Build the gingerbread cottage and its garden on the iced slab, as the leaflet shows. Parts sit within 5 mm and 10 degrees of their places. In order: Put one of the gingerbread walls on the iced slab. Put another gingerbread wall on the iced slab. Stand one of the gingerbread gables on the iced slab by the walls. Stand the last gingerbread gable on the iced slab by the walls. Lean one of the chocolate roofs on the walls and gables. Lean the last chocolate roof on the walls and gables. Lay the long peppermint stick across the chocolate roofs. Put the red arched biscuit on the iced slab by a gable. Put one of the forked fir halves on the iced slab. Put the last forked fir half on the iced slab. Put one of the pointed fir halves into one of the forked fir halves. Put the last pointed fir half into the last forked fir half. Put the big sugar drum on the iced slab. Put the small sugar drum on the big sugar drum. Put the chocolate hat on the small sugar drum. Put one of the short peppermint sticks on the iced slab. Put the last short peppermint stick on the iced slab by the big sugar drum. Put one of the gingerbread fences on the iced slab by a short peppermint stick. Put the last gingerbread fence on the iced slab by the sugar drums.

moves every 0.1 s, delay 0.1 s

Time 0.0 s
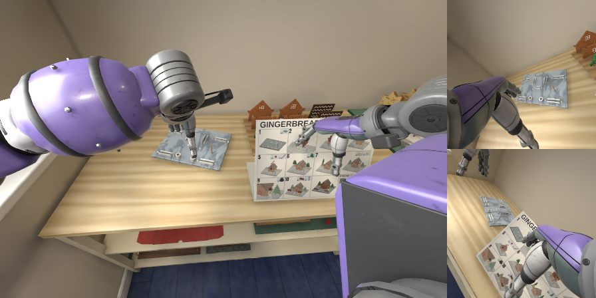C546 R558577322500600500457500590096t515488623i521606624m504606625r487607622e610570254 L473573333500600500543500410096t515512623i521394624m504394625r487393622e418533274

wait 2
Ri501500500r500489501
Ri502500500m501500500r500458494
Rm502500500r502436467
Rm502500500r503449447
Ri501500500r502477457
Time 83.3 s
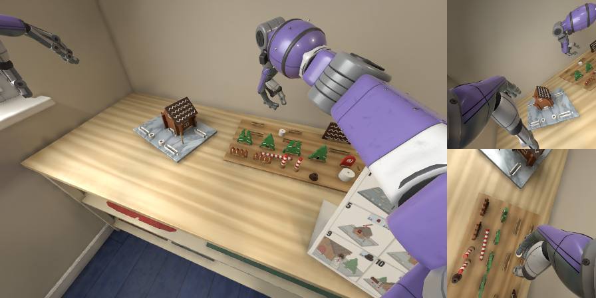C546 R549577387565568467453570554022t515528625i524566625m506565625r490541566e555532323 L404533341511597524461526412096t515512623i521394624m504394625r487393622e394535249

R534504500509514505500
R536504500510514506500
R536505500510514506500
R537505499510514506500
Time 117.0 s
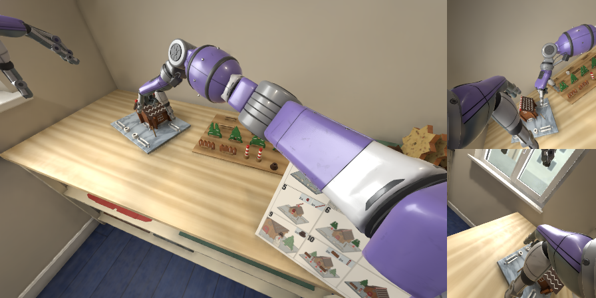C546 R439578371486599499402486512072t515488623i515605624m506544575r490541566e520543319 L404533341511597524461526412096t515512623i521394624m504394625r487393622e394535249

Re506489504
Re505490503
Re504490503
hold
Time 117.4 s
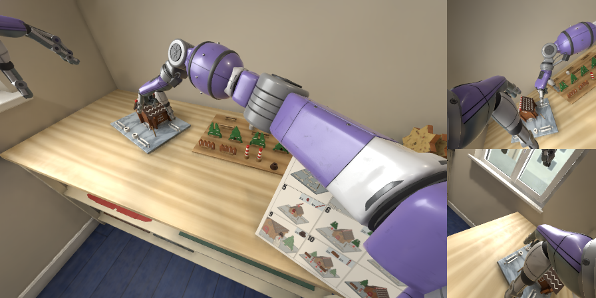C546 R439578371486599499402486512072t515488623i515605624m506544575r490541566e522539320 L404533341511597524461526412096t515512623i521394624m504394625r487393622e394535249

hold
hold
hold
R502491500500501500500t500509501i500496501
R507481499500502500500t500514502i500491502
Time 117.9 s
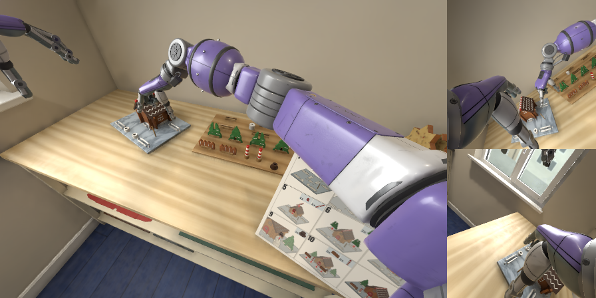C546 R439578371486599499402486512072t515488623i515605624m506544575r490541566e523537320 L404533341511597524461526412096t515512623i521394624m504394625r487393622e394535249

R521475499500507500500t500516501i500489501e534487509
R535479498499513499500t500513500i500487500
R547488497498516499500t500511500i500489500
R550498496498517499500t500512500i500488500
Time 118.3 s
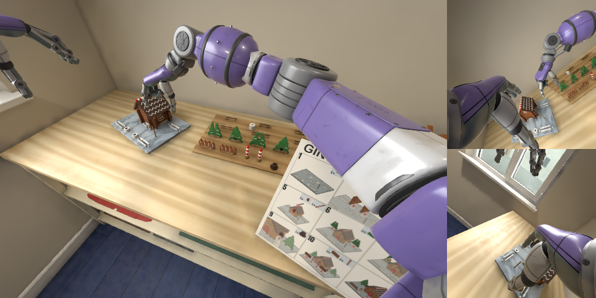C546 R445570371486599501403486519051t515503625i515595626m506544575r490541566e536533323 L404533341511597524461526412096t515512623i521394624m504394625r487393622e394535249

R552505497498518499500t500514500i500487500
R551508496498518499500t500511500i500488500
R552511496498519499500t500509500i500488500
R551513496498518499500t500508500i500489500
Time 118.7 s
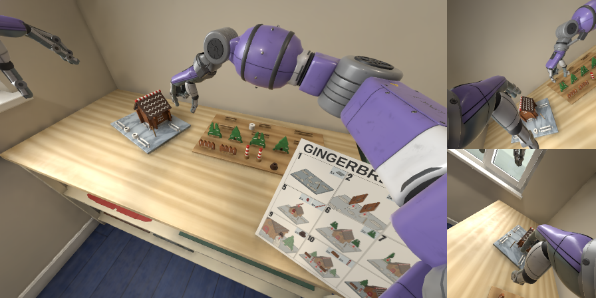C546 R469570370488599502412488547026t515519625i515577625m506544575r490541566e561533322 L404533341511597524461526412096t515512623i521394624m504394625r487393622e394535249

R550513497498518499500t500502499i500496499m500500499e541498485
R551513497498518498500t500499500i500498500
R551512496498518498500t500499500i500499500
R551513496498518499500t500505499i500495499r500500499
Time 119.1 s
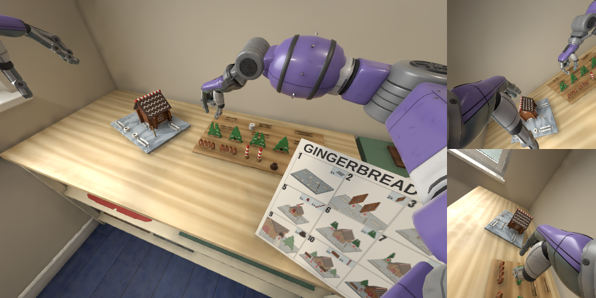C546 R491575368490599503428491569017t515524624i515569625m506544574r490541566e580532315 L404533341511597524461526412096t515512623i521394624m504394625r487393622e394535249

R552513497498519499500t500502500i499499500m500500501r500499500
R551513497498518498500t500502500i500499500
R552513497498518498500t500504499i500496499m500500499r500500499
R551513497499518498500t501500500i500499500m500501500r500501500
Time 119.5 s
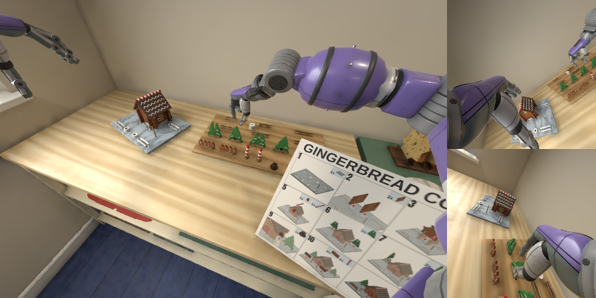C546 R513581367492600503449493586014t515526624i515567625m506543574r490540566e594533306 L404533341511597524461526412096t515512623i521394624m504394625r487393622e394535249

R551513497499518498500t500504499i500496499m500500499r500500499
R551513497498519499500t500499501i500502501m500500501r500500501
R550512497498518499500t500502500i500499500
R552513497499519498500t500498501i500503501
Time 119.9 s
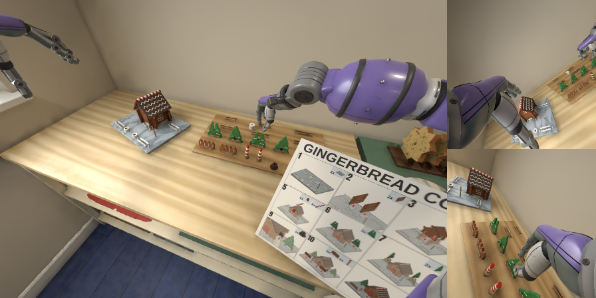C546 R534586366495600503473496596009t515529624i515564625m506544573r490540565e604533296 L404533341511597524461526412096t515512623i521394624m504394625r487393622e394535249

R552513496499518498500i500501500
R552513496498518499500
R552513497498519499500
R549513497499518498500i499500500
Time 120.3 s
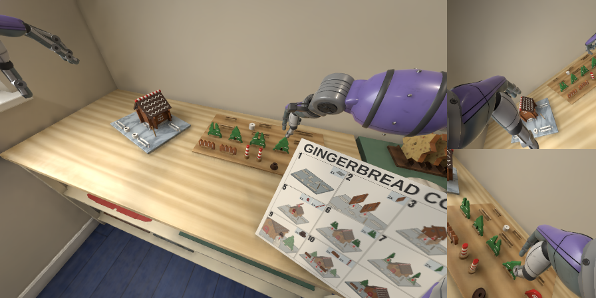C546 R554591364497600502497498600012t515528624i516566625m506544574r490540566e612531286 L404533341511597524461526412096t515512623i521394624m504394625r487393622e394535249

R549513497499517498500
R546512498499516499500
R534512498499512499500
R521511499499508499500
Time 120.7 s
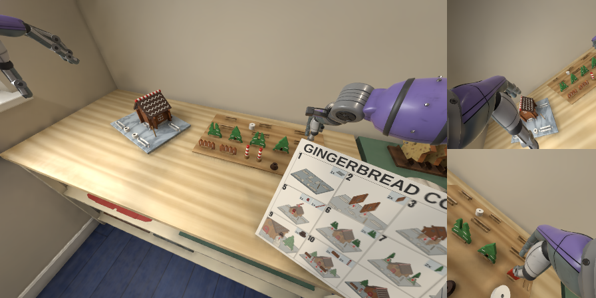C546 R577597363499600501525500597012t515527625i515566625m506544574r490540566e615529280 L404533341511597524461526412096t515512623i521394624m504394625r487393622e394535249

R509507500
R502503500
hold
hold
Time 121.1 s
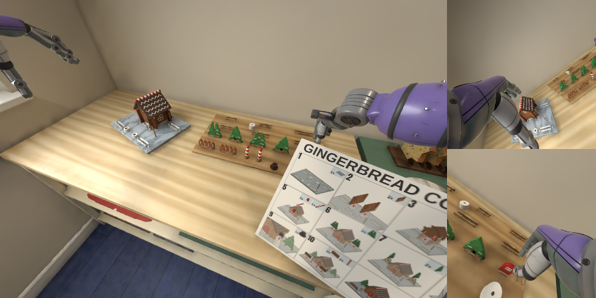C546 R583600363500600500532500595012t515527625i515566625m506544574r490540566e615528279 L404533341511597524461526412096t515512623i521394624m504394625r487393622e394535249

hold
hold
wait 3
R499508501
R498517501
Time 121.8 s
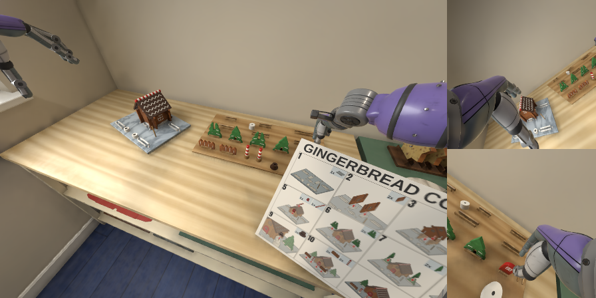C546 R583600363500600500532500595012t515527625i515566625m506544574r490540566e615528279 L404533341511597524461526412096t515512623i521394624m504394625r487393622e394535249

R499524500
R500525500t500503500i500498500
R500520500501500500500t500504499
R500514500t500508498i501493498m500500498r500500498
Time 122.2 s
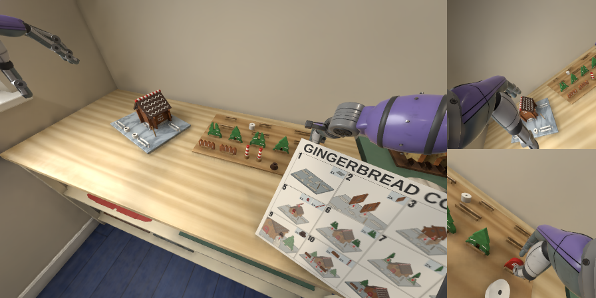C546 R582610363500600500531500595011t515529625i515566625m506544574r490540566e614530282 L404533341511597524461526412096t515512623i521394624m504394625r487393622e394535249

Rt500501500i500499500m500500501r500499500
R500503500t500503499i500497499m500500499r500500499
Rt501505499i501495499m500500497r500501498
Rt500502501i500498501m500500501r500500501
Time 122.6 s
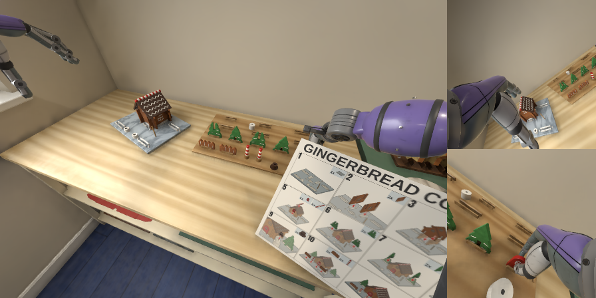C546 R582613363500600500532500595006t515532624i515563625m506543574r490540565e613531283 L404533341511597524461526412096t515512623i521394624m504394625r487393622e394535249

Rm500500502
Rt499500501i499499501
Rt500504500i501495500
Rt500505500i501494500
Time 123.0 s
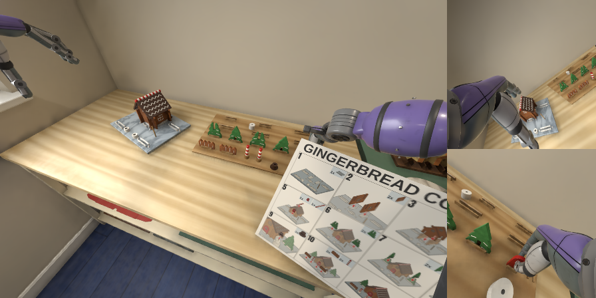C546 R582613363500600500532500595001t515535624i516560626m506543574r490540566e613531283 L404533341511597524461526412096t515512623i521394624m504394625r487393622e394535249

Rt500505500i501495500
Rt500502499i500497499
Rt501506497i501493497m500500498r500501498
Rt501510496i502490496m500500497r500500497
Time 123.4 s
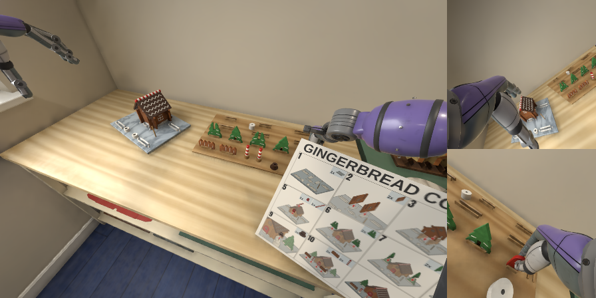C546 R582613363500600500532500595000t515537625i516557626m506544574r490540566e613531283 L404533341511597524461526412096t515512623i521394624m504394625r487393622e394535249

Rt501511496i502490496m500500497
R500496500t501511496m500500497r500500497
R500488500m500500497r500500497
R500477500m500500497
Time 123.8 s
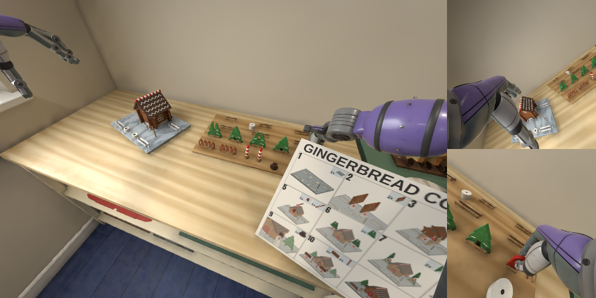C546 R582611363500600500532500595000t515538624i517556625m506544571r490540562e613531283 L404533341511597524461526412096t515512623i521394624m504394625r487393622e394535249

R500468500t501510497i501490496m500500497r500500497
R500462500
R500462500m500500497r500501497
R500469500
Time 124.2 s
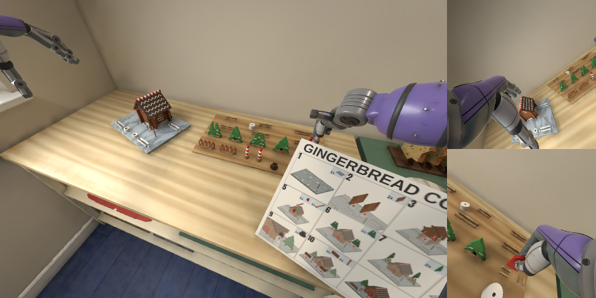C546 R582598363500600501532499595000t515538624i516556625m506544567r490540559e615528279 L404533341511597524461526412096t515512623i521394624m504394625r487393622e394535249

R500476500
R500486500m500500497r500501498
R500495500
hold
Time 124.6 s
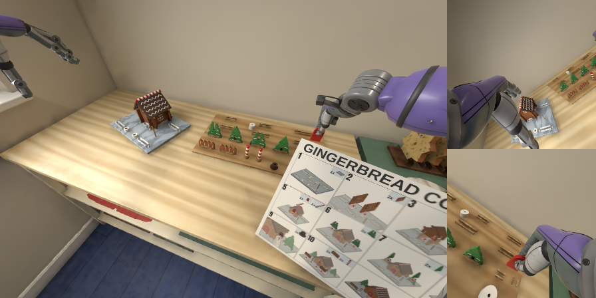C546 R582589363500600500532500595000t515538624i516556625m507544564r490542557e616527277 L404533341511597524461526412096t515512623i521394624m504394625r487393622e394535249

Rm500501499r500501499
hold
B500501500
B501502499
B503505497
B505508496
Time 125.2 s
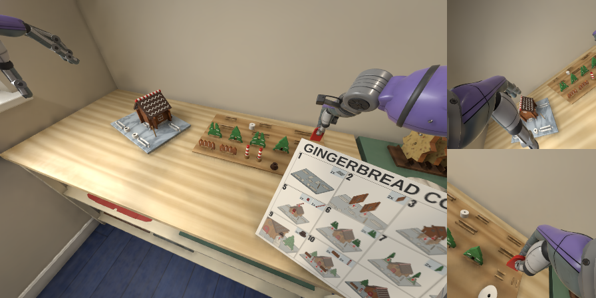C546 R582589363500600500532500595000t515538624i516556625m507545563r490543555e616526277 L404533341511597524461526412096t515512623i521394624m504394625r487393622e394535249

B506510494
B508512493
B509515492
B511518491
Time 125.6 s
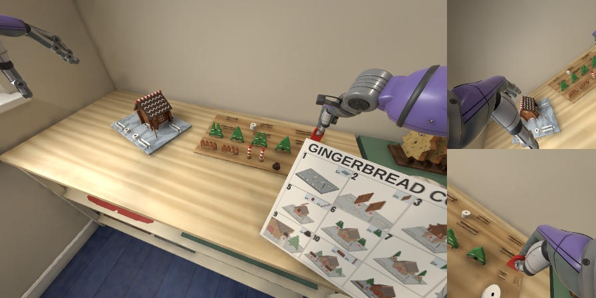C546 R582589363500600500532500595000t515538624i516556625m507545563r490543555e616526277 L404533341511597524461526412096t515512623i521394624m504394625r487393622e394535249

B512520489
R499499500 B513522487
B514524487
B516526486
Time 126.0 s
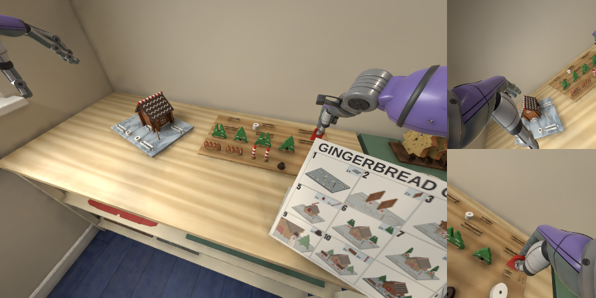C546 R582589363500600500532500595000t515538624i516556625m507545563r490543555e616526277 L404533341511597524461526412096t515512623i521394624m504394625r487393622e394535249

B517528485
B519530483
B519531482
B521534481
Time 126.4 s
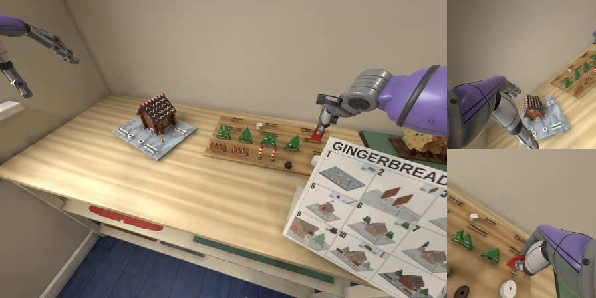C546 R582589363500600500532500595000t515538624i516556625m507545563r490543555e616526277 L404533341511597524461526412096t515512623i521394624m504394625r487393622e394535249

B521534481
B522536481
B522537480
B523538479
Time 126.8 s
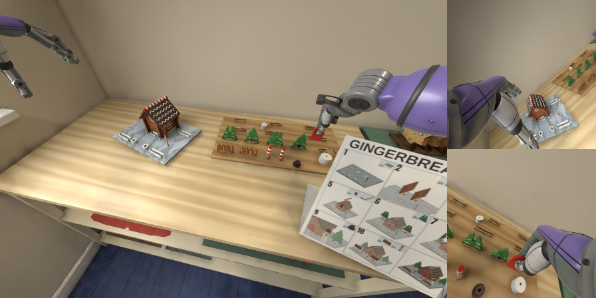C546 R582589363500600501532500595000t515538624i516556625m507545563r490543555e614526277 L404533341511597524461526412096t515512623i521394624m504394625r487393622e392535250

B524538478
B525540478
B525540478
B525540478
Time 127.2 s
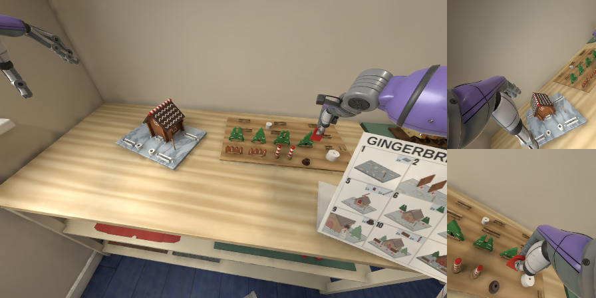C546 R582589363500600500532500595000t515538624i516556625m507545563r490543555e616526277 L404533341511597524461526412096t515512623i521394624m504394625r487393622e394535249

Rt502511497 B525541477
B526542477
B526541477
B525541477
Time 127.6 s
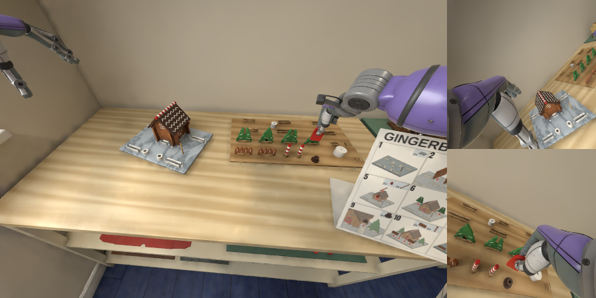C546 R582589363500600501532500595000t515538624i516556625m507545563r490543555e616526277 L404533341511597524461526412096t515512623i521394624m504394625r487393622e394535249

B525540477
B524539479
B523538479
B523538479
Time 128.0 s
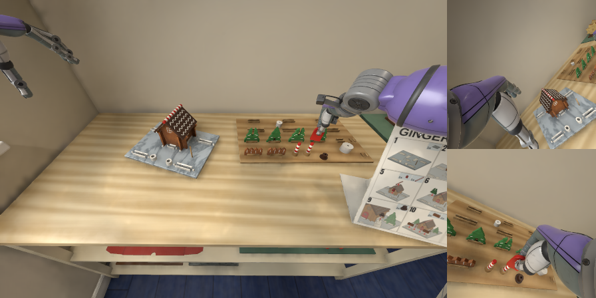C545 R582589363500600501532500595000t515538624i516556625m507545563r490543555e614526277 L404533341511597524461526412096t515512623i521394624m504394625r487393622e392535250

B523537479
B522535481
B521534481
B520533482
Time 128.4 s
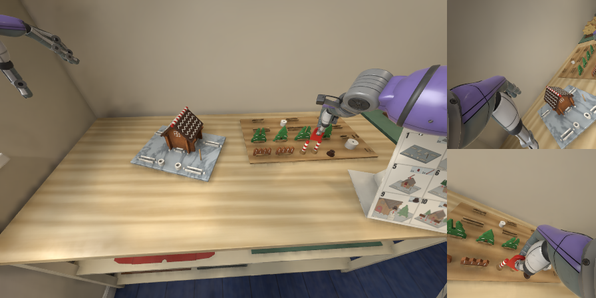C546 R582589363500600501532500595000t515538624i516556625m507545563r490543555e616526277 L404533341511597524461526412096t515512623i521394624m504394625r487393622e394535249

B519532482
B518530484
B517528485
B516525486
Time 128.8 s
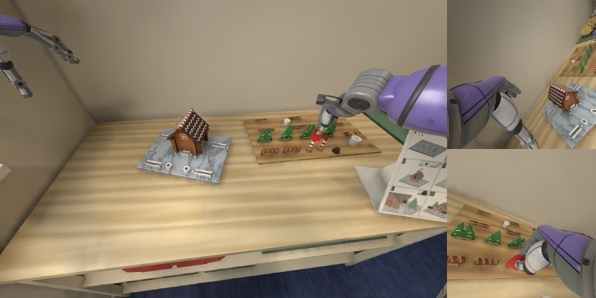C546 R582589363500600501532500595000t515538624i516556625m507545563r490543555e616526277 L404533341511597524461526412096t515512623i521394624m504394625r487393622e394535249

B514523487
B513521488
B511519489
B510517491
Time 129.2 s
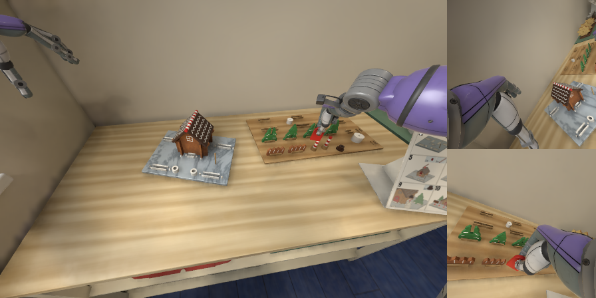C546 R582589363500600500532500595000t515538624i516556625m507545563r490543555e616526277 L404533341511597524461526412096t515512623i521394624m504394625r487393622e394535249

B509514492
B507512494
B506510495
B504507496
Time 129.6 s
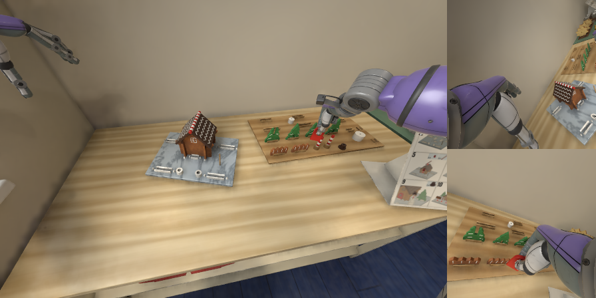C546 R582589363500600500532500595000t515538624i516556625m507545563r490543555e616526277 L404533341511597524461526412096t515512623i521394624m504394625r487393622e394535249

B503504497
hold
hold
hold
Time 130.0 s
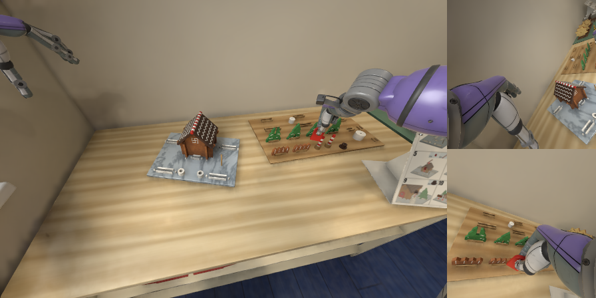C546 R582589363500600500532500595000t515538624i516556625m507545563r490543555e616526277 L404533341511597524461526412096t515512623i521394624m504394625r487393622e394535249

hold
hold
hold
R490500499
R479499497500499500500
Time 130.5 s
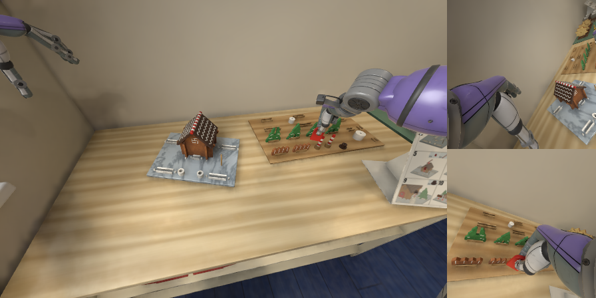C546 R582589363500600500532500595000t515538624i516556625m507545563r490543555e616526277 L404533341511597524461526412096t515512623i521394624m504394625r487393622e394535249

R465499495
R456499494500498500500
R449498493500498500500
R448498493500498500500
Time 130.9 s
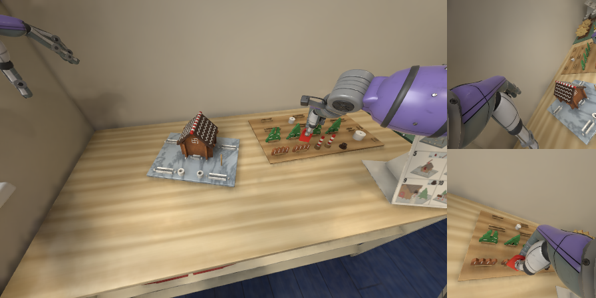C546 R571589361500600500531500595000t515538624i516556625m507545563r490543555e613529283 L404533341511597524461526412096t515512623i521394624m504394625r487393622e394535249

R447498493500498500500
R448498493499498500500
R446498493499498500500
R446498493500498500500e470510532
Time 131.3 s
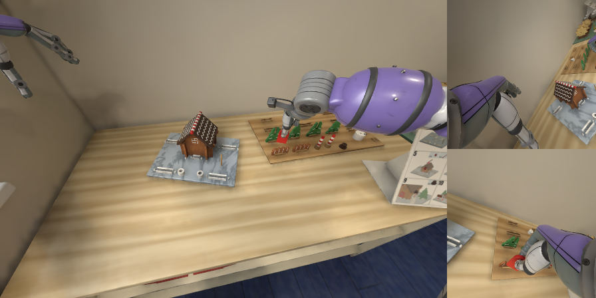C546 R547588358500600500527500596000t515538624i516556625m507545563r490543555e605534295 L404533341511597524461526412096t515512623i521394624m504394625r487393622e394535249

R448499493500498500500
R448498493500497500500
R448499493
R448498493500498500500
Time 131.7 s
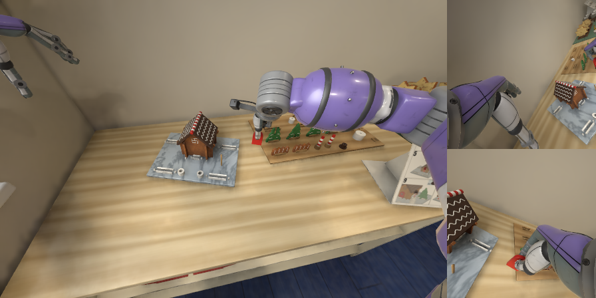C546 R524587355500600500524500597000t515538624i516556625m507545563r490543555e591539308 L404533341511597524461526412096t515512623i521394624m504394625r487393622e394535249

R446498492500498500500
R446498493500498500500e452505521
R448498493500498500500e452502517
R448498493500497500500e451503513
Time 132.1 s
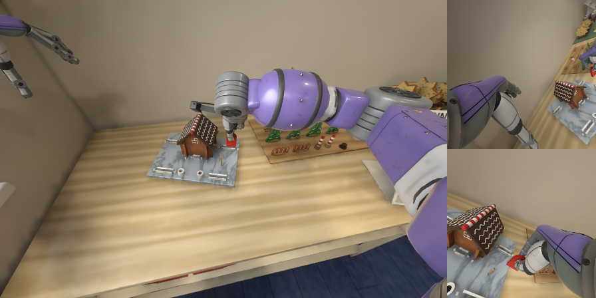C546 R504586352500600500522500598000t515538624i516556625m507545563r490543555e571543318 L404533341511597524461526412096t515512623i521394624m504394625r487393622e394535249

R447498493e450503510
R447499492500498500500e449502507
R447500492500498500500e450501504
R447500493501498500500e450500500
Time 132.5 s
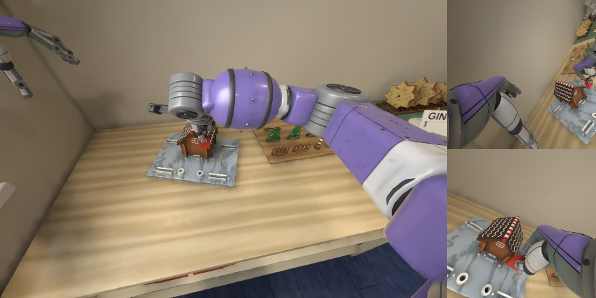C546 R482586349500600500519500598000t515538624i516556625m507545563r490543555e550544322 L404533341511597524461526412096t515512623i521394624m504394625r487393622e394535249

R449504493501498501500e451502496
R448509492500497501500e452504492
R453519493e456506490
R457527494500498500500
